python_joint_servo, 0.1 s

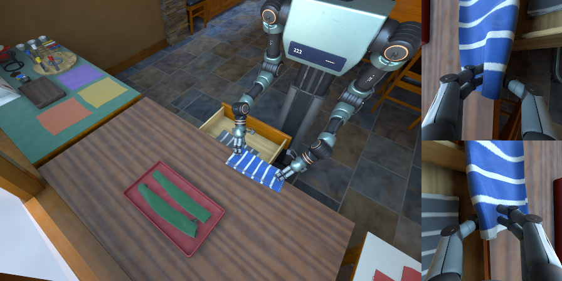R joints -20 -4 98 30 -51 -24, 409 -118 792, 50 42 -76, 84 0 55, 16, tips 0 -17 145, 12 16 146, -12 17 146. L joints -20 -5 99 27 -50 -23, 410 115 792, 50 -40 -77, -84 0 -55, 17, tips 0 17 145, 12 -17 146, -12 -17 146. Torso joints 825. Base. Camera 1022 161 1724, -49 -38 -78, -62 79 0
right.servo_j([-0.347, -0.069, 1.714, 0.520, -0.882, -0.414])
right.gripper.move(0.016)
right.move_thumb(0.000, -0.017, 0.145)
right.move_index(0.012, 0.016, 0.146)
right.move_middle(-0.012, 0.017, 0.146)
left.servo_j([-0.349, -0.093, 1.720, 0.472, -0.880, -0.396])
left.gripper.move(0.017)
left.move_thumb(0.000, 0.017, 0.145)
left.move_index(0.012, -0.017, 0.146)
left.move_middle(-0.012, -0.017, 0.146)
torso.move(0.825)
base.move(0.000, 0.000, 0.000)

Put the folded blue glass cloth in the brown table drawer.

right.servo_j([-0.361, -0.069, 1.720, 0.533, -0.862, -0.433])
right.gripper.move(0.006)
right.move_thumb(0.000, -0.010, 0.143)
right.move_index(0.012, 0.011, 0.145)
right.move_middle(-0.012, 0.013, 0.145)
left.servo_j([-0.367, -0.093, 1.728, 0.494, -0.854, -0.421])
left.gripper.move(0.009)
left.move_thumb(0.000, 0.012, 0.143)
left.move_index(0.012, -0.014, 0.144)
left.move_middle(-0.012, -0.013, 0.145)
